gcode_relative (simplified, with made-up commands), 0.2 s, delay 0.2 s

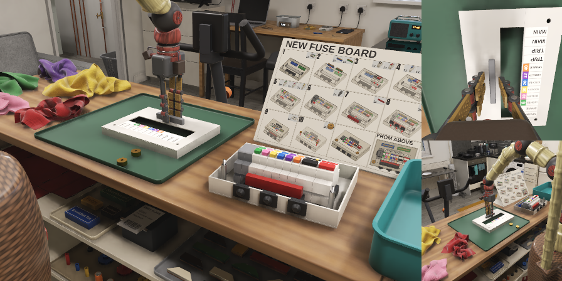R 644 133 52, -1 0 -100, -96 -28 1, 30. Base. Camera 24 -811 480, 58 70 -42, 77 -63 0

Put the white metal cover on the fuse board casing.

G91 G1 X0.0 Y-0.3 Z-0.5 A-0.3 B-0.3 C0.0 S0.0
